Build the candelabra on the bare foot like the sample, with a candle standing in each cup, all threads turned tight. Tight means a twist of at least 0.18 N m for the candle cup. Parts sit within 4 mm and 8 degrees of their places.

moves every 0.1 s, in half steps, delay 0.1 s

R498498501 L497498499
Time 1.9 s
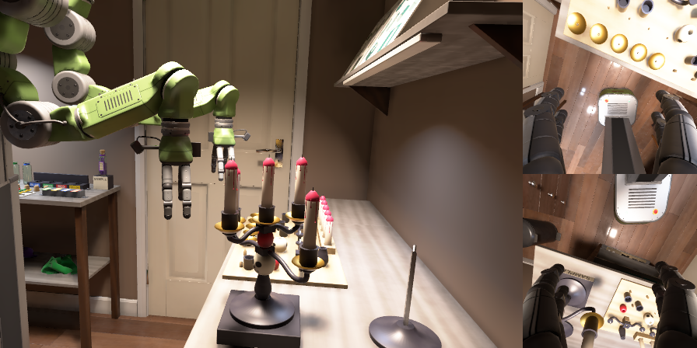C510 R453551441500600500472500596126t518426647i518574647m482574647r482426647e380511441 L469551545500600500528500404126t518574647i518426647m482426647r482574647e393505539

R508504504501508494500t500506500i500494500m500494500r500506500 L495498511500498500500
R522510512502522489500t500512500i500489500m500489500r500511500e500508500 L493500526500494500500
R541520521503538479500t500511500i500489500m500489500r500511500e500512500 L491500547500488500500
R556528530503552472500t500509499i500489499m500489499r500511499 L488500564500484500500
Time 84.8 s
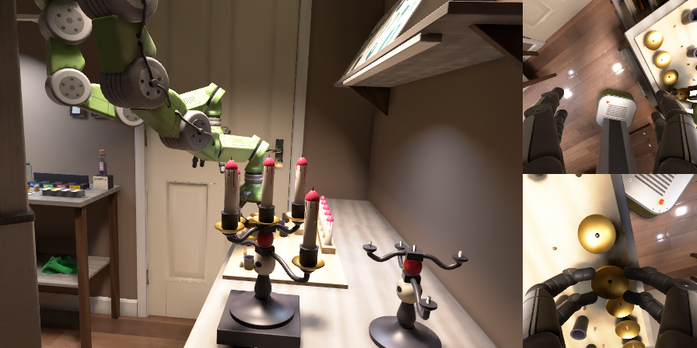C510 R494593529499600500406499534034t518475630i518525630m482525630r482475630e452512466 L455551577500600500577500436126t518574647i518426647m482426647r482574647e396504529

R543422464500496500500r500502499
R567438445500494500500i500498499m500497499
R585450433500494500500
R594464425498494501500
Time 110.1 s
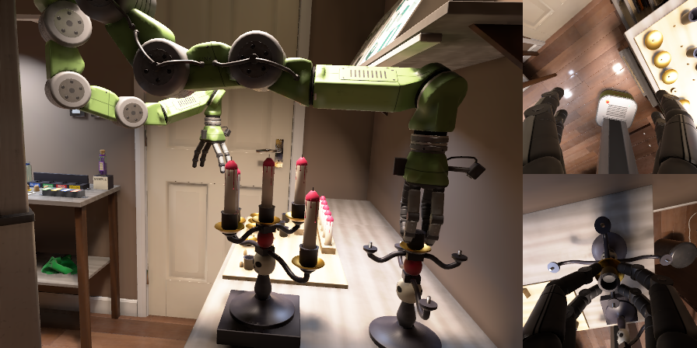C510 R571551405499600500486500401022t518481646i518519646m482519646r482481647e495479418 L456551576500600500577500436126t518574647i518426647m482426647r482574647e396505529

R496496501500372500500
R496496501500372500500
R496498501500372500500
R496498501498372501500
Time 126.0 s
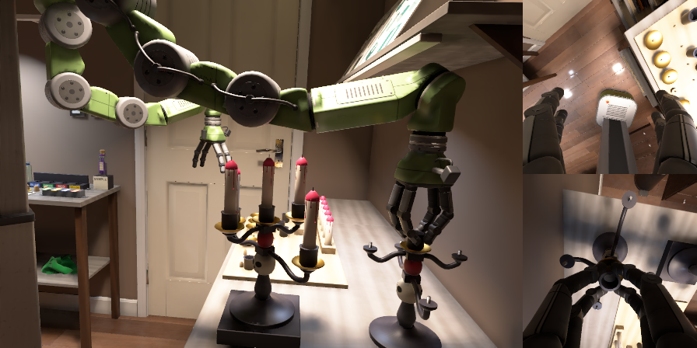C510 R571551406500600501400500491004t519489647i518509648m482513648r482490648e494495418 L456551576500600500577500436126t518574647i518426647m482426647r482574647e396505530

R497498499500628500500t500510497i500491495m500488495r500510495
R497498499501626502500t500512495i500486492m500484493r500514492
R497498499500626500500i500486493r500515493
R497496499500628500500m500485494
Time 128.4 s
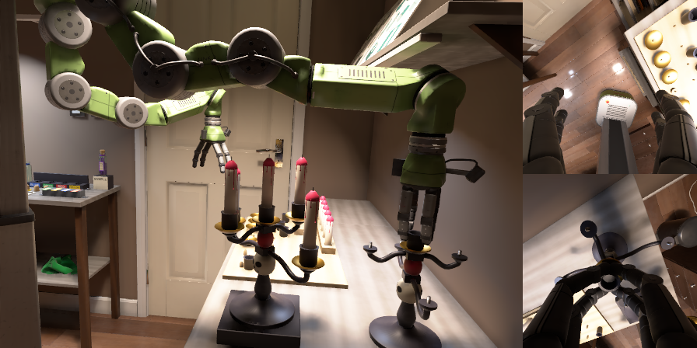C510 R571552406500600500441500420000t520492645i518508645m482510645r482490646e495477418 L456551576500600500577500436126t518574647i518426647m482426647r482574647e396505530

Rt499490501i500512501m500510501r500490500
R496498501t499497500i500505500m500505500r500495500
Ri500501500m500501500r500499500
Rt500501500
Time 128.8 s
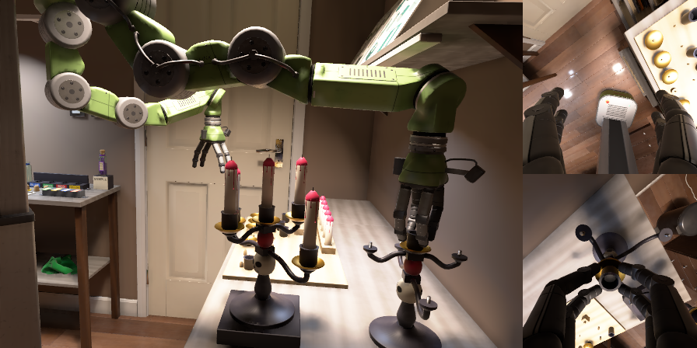C510 R571552406500600501436500423023t518480647i518520646m482520646r482480646e495476418 L456551576500600500577500436126t518574647i518426647m482426647r482574647e396505530

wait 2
R496496501500450500500
R496496501500402500500
R496498501500376500500
R496498501499374498500
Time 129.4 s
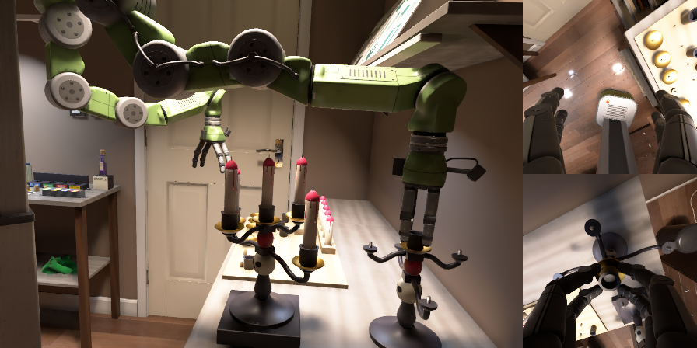C510 R571551406500600501464500407023t518481647i518519646m482519647r482481646e495478418 L455551576500600500577500436126t518574647i518426647m482426647r482574647e396505530

R496498501499372498500
R496498501500372500500
R496498501500374500500
R497496499500374500500
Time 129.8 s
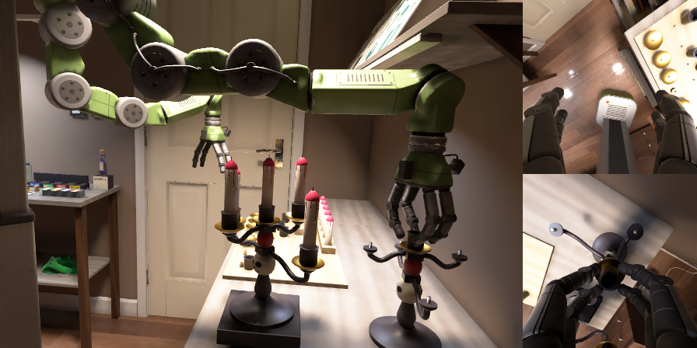C510 R571552406500600500540500408023t518481647i518519646m482519647r482481646e494482418 L456551576500600500577500436126t518574647i518426647m482426647r482574647e396505530

R497498499500374500500
R498498501500372500500
R496498501500372500500
R496498501500374500500
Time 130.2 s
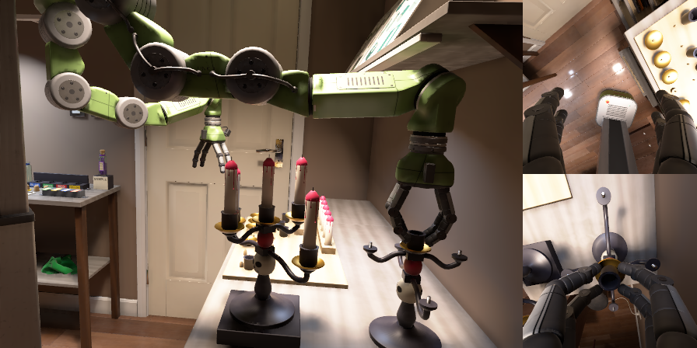C510 R571552406500600500599500485023t518481647i518519646m482519647r482481646e494485418 L456551576500600500577500436126t518574647i518426647m482426647r482574647e396505530

R496496501499374498500
R496498501500374500500
R496498501500372500500
R497496499500372500500
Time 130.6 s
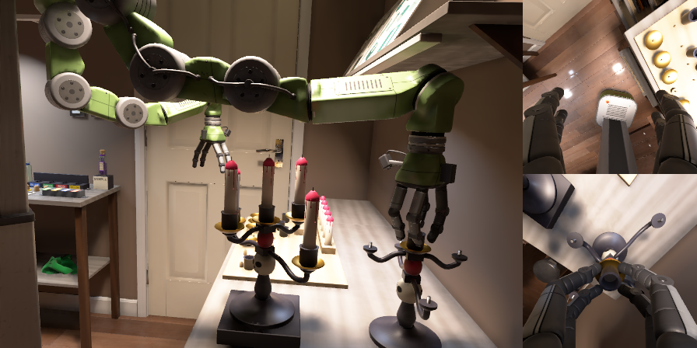C510 R571552406500600500574500567023t518481647i518519646m482519647r482481646e494489418 L456551576500600500577500436126t518574647i518426647m482426647r482574647e396505530

R497498499500374500500
R498498501499374498500
R496498501499374498500
R496498501500372500500
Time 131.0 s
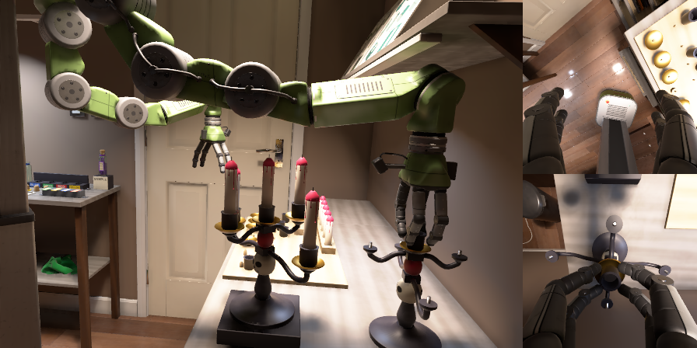C510 R571552406500600500494500600023t518481647i518519646m482519647r482481646e494491418 L456551576500600500577500436126t518574647i518426647m482426647r482574647e396505530

R497496499498374501500
R497498499498374501500
R497498502500374500500
R496498501500372500500t500503500i500498500m500497500r500502500
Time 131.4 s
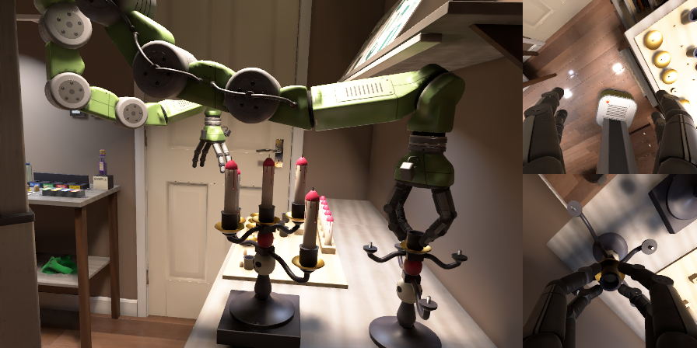C510 R571552406500600500425500567023t518481647i518519646m482519647r482481646e494493418 L455551576500600500577500436126t518574647i518426647m482426647r482574647e396505530

R497496499499372498500t500505500i500496500m500495500r500504500
R497496499499382498500t500505500i500496500
R496496501500422500500t500505500i500496500m500495500r500504500
R496496501500468500500t500505500i500496500m500495500r500504500
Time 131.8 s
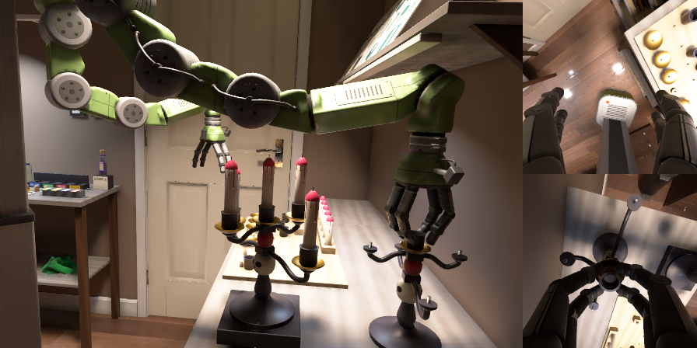C510 R571552406500600500403500474015t518485647i518516646m482516647r482484646e494495418 L456551576500600500577500436126t518574647i518426647m482426647r482574647e396505530

Rt500505500i500496500m500495500r500504500
Rt500505500i500496500m500495500r500504500
Rt500500499i500496500m500500499r500505500
Rt500499499i500495500m500500499r500505500
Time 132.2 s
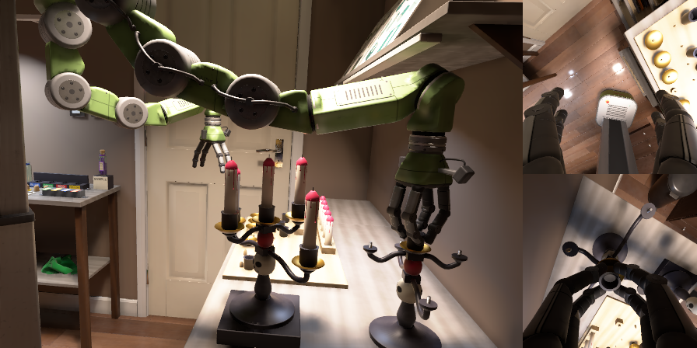C510 R571551406500600500408500461006t518490647i518512647m482512647r482487647e494496418 L456551576500600500577500436126t518574647i518426647m482426647r482574647e396505530

R496498501500508500500i500495500r500505500
R496498501500548500500i500495500r500506500
R496498501502594499500i500494499r500507499
R497498499502618499500t500503499i500495497m500495498r500505497
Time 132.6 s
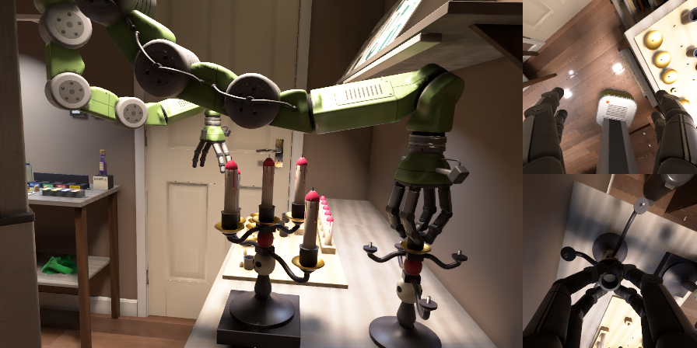C510 R571551406500600500402500481005t518488646i518509647m482513646r482490648e494495418 L456551576500600500577500436126t518574647i518426647m482426647r482574647e396505530

R497500499500622500500t500507497i500491495m500490496r500510494
R496498501501622502500t500509496i500487493m500486494r500514493
R496498501500624500500
R497496499500624500500i500487494
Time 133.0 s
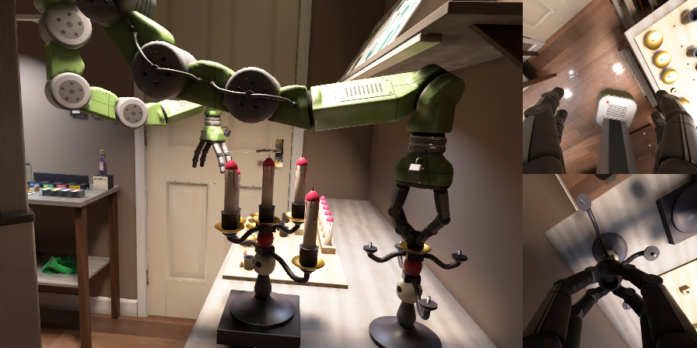C510 R571552406500600500422500562000t519491645i518507646m482510645r482491646e494493418 L456551576500600500577500436126t518574647i518426647m482426647r482574647e396505530

R497496499500624500500r500513494
R497496499500624500500
R497496499500622500500
R497496499500622500500e503488501
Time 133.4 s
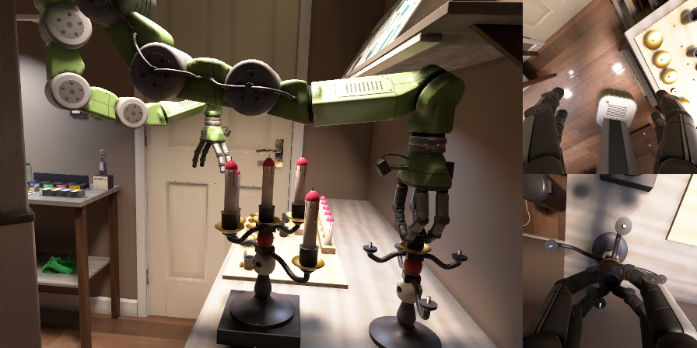C510 R571552406500600500497500600000t519492645i518507646m482510645r482492646e494490418 L455551576500600500577500436126t518574647i518426647m482426647r482574647e396505530

R497496499500624500500
R497496499500624500500
R497494499502622499500
R497494499502622499500
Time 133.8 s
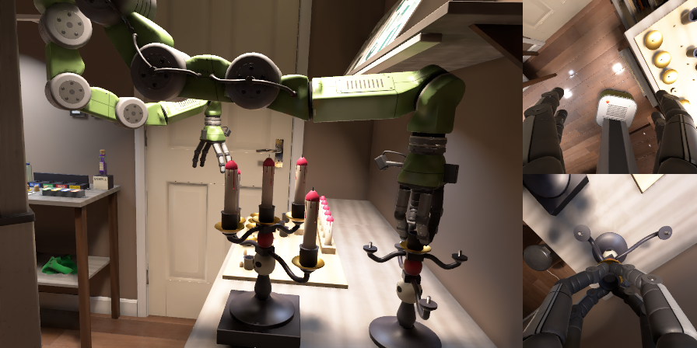C510 R571552406500600500567500575000t519492645i518507646m482509645r482492646e494487418 L456551576500600500577500436126t518574647i518426647m482426647r482574647e396505530

R496496498500624500500e503490501
R496496501500624500500e503496501
R496496501500624500500e503498501
R497496499500624500500e503498501
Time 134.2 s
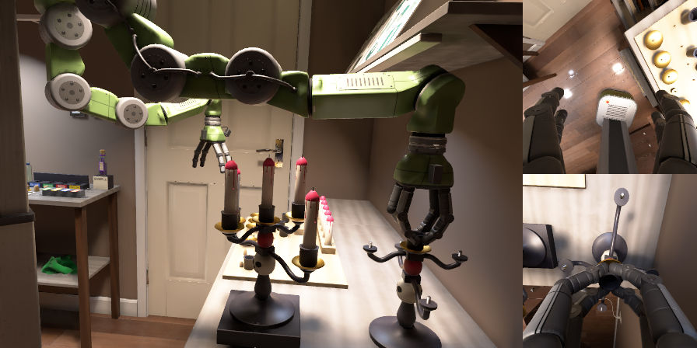C510 R571552406500600500599500487000t519492645i518506645m482509645r482492646e494485418 L456551576500600500577500436126t518574647i518426647m482426647r482574647e396505530

R496498501500622500500
R496498501500622500500
R496498501502624499500
R496500501502624499500
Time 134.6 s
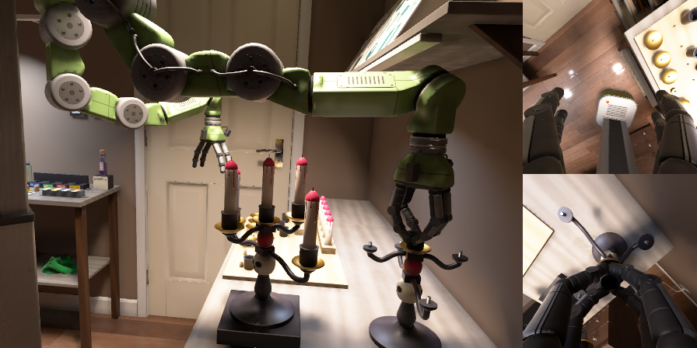C510 R571552406500600500563500423000t519492645i518505645m482508645r482493646e495483418 L456551576500600500577500436126t518574647i518426647m482426647r482574647e396505530

R496500501500624500500
R496500501500612500500
R496498501500596500500
R496498501500576500500
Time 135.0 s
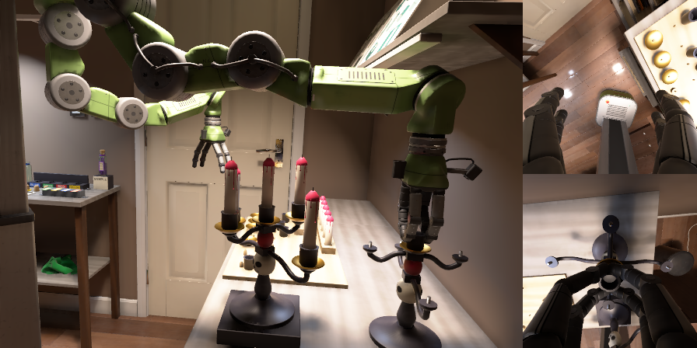C510 R571552406500600500478500403000t519492645i518505645m482508645r482493646e495478418 L455551576500600500577500436126t518574647i518426647m482426647r482574647e396505530

R497498499500560500500
R497498499500546500500
R497498499500534500500
R498498501500524500500
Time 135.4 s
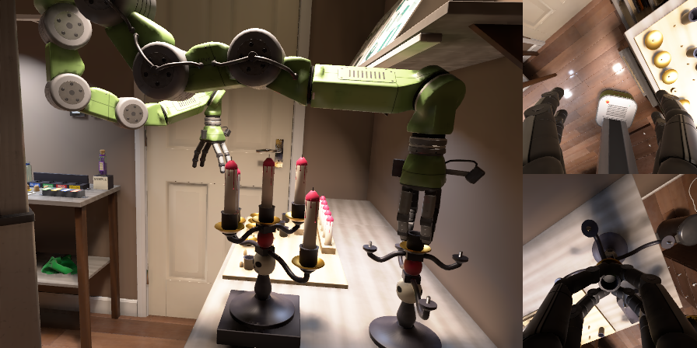C510 R571552406500600500443500418000t519492645i518504645m482508645r482494646e495477418 L455551576500600500577500436126t518574647i518426647m482426647r482574647e396505530

R498498501499516498500
hold
R497498499500506500500
Re496546501
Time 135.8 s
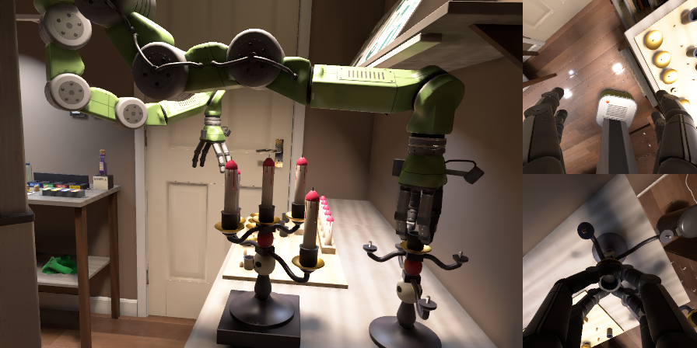C510 R571552406500600500437500422000t519492645i518504645m482508645r482494645e495477418 L455551576500600500577500436126t518574647i518426647m482426647r482574647e396505530

Re494548502
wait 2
Rt499504499i500493497m500493497r500509496
Rt499497500i500502499m500501499r500500498
Rt499490501i500513501m500509501r500489500
Rt500488502i500517502m500512502r500485501
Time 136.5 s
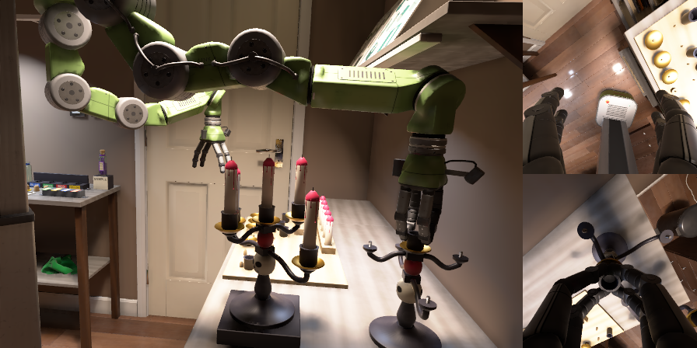C510 R571552406500600500437500422000t519490645i518504644m482509644r482494645e495477418 L455551576500600500577500436126t518574647i518426647m482426647r482574647e396505530

Rt500488501i500519503m500513502r500483502
Rt500494501i500518503m500510502r500486502
Rt500499500i500505501m500503501r500495501
Ri500499500r500500501
